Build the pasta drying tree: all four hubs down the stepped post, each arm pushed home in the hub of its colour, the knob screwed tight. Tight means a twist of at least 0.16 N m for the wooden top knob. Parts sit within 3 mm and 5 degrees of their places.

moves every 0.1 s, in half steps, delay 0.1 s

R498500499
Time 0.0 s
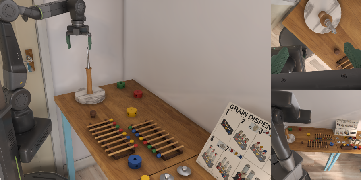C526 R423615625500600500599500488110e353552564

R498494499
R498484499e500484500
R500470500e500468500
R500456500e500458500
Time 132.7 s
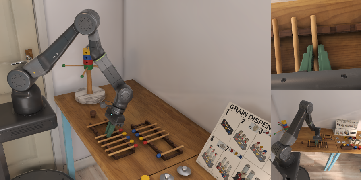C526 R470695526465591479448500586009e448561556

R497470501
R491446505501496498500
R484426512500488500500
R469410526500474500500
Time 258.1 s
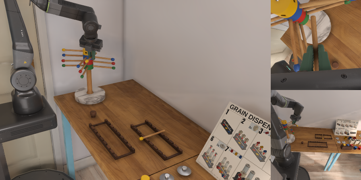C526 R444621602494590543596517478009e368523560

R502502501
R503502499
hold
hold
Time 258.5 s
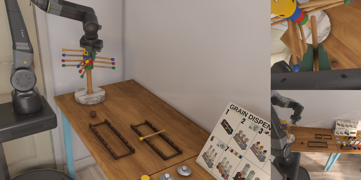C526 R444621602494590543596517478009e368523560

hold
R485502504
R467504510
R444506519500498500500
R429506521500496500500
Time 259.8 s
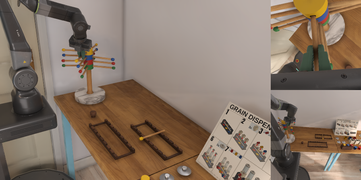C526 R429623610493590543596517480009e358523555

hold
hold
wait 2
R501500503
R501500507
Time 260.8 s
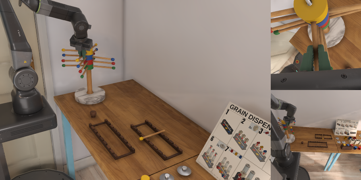C526 R429623612493590543596517480009e360523556

R501500507
hold
hold
R501500503500500500517
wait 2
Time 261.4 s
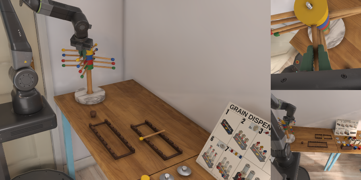C526 R429623614493590543596517480009e360523556

hold
hold
hold
hold
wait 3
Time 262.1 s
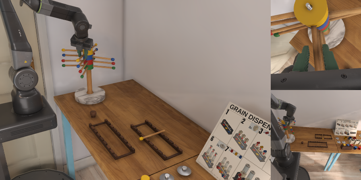C526 R430623614493590543596517480026e361523556

hold
hold
hold
R498498499
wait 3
R501490494
R505478485
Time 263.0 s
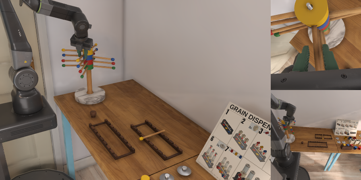C526 R429623614493590543596517480026e360523556

R515466467501502498500
R528464451501504498500
R552474431499510497500
R575490415499514497500
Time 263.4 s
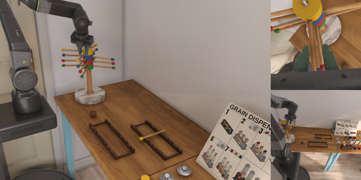C526 R433617607494590543596517479026e357523555

R585506407499518497500
R591520405498522495500
R589536408496524494500
R587550412496524494500
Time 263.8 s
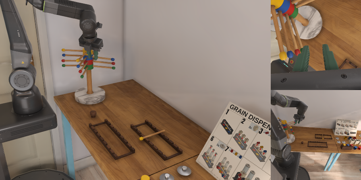C526 R450617588502590543593514466026e365523559

R585564417496526494500
R582574423496528494500
R577584429496528494500
R573590434496528494500
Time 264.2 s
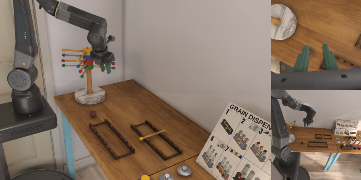C526 R468630570513591540585510449026e384525559

R572594436495528496500
R570596437495526496500
R570596437495524496500
R570594435495524496500
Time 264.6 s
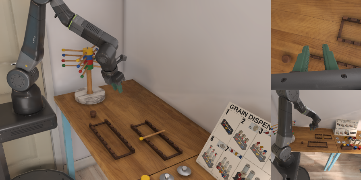C526 R484650555523591534574507433026e406531555

R570590431495522496500
R571584429495520496500
R575576426495520496500
R575570424495518498500
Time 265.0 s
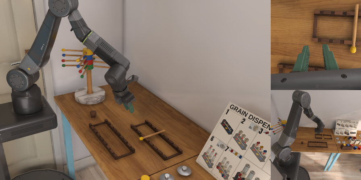C526 R500669540530591528563503422026e427543548

R568560432496516498500
R554548443497512497500
R538530460499508497500
R524516476498506499500
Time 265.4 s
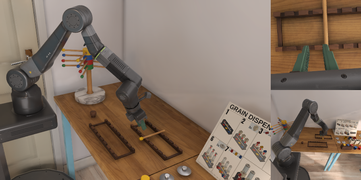C526 R514682525534591522553501416026e441556540

R510506491
R501502498
hold
hold
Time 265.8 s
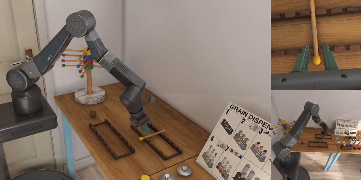C526 R518685522535592521551500414026e444560539

hold
hold
R497496503
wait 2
R497498501
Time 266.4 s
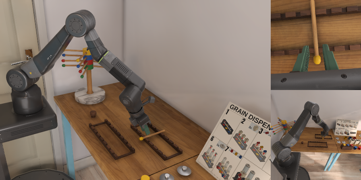C526 R518685522535592520551500414026e443559539

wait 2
R509504509
R523514517
R539530526
R546542529501500498500
R536538523
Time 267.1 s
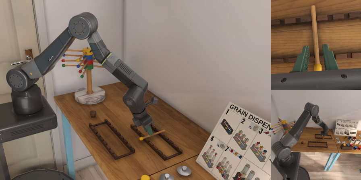C526 R523688525535592520551500414026e447563541

R518526513
R506510505
R501502503
hold
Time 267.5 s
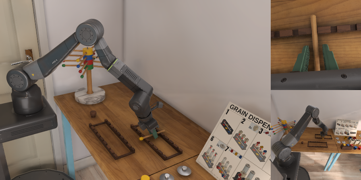C526 R528694529535591521551500414026e452570542

hold
R497498501500500500474
hold
hold
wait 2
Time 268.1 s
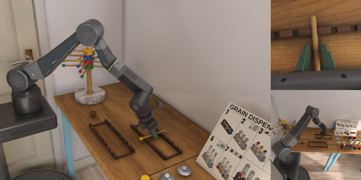C526 R528695529535591521551500414010e452570542

hold
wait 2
R498484499
R495470502500498500500
R485454515500490500500
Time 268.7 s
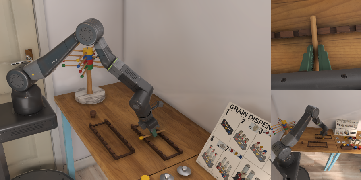C526 R528693529535591521551500414009e452569542

R473440532500480500500
R456432550500466500500
R441428568500452500500
R434428576500446500500
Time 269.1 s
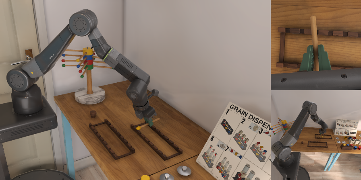C526 R521680537530591527567500426009e445560545

R433430577500444500500
R433432577502442501500
R431432577502440501500
R429434576500438500500
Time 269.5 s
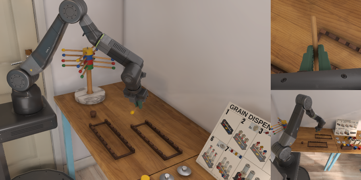C526 R507665553517591537592499460009e434548552

R430434574499438502500
R431436572501438503500
R431438572502436501500
R432438570500434500500
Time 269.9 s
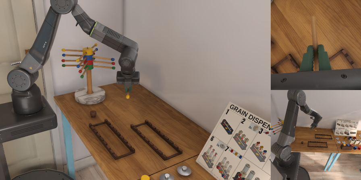C526 R493652569498591541600500505009e423540559

R432438568500434500500
R433440567499432502500
R432442564499432502500
R434442565500434500500
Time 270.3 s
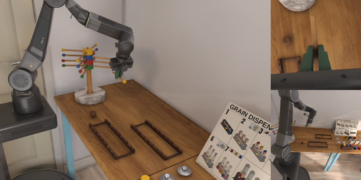C526 R478639584479592534585500553009e414535566

R434442565500434500500
R435442563500434500500
R436442561502436501500
R443448555501446503500
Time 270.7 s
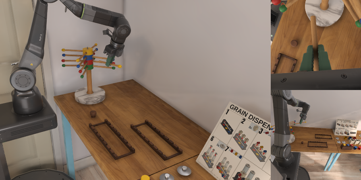C526 R465626597465592520549500587009e404531572

R454458545499456502500
R466472531500470500500
R478482519502482501500
R490490507502492501500
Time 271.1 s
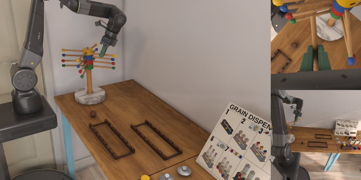C526 R456618606461592509522500598009e397529576

hold
hold
R498500499
hold
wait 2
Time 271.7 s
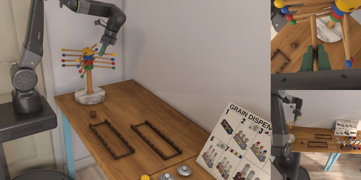C526 R455618607460591508520500598009e396529576

R499500497
hold
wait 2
R498502510
R500506524
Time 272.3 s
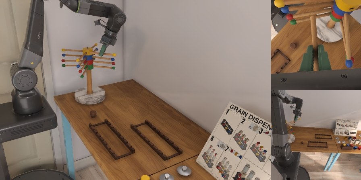C526 R455618607460591508520500598009e396529576

R504512545500498500500
R507514562
R508516569500498500500
R506516566500498500500
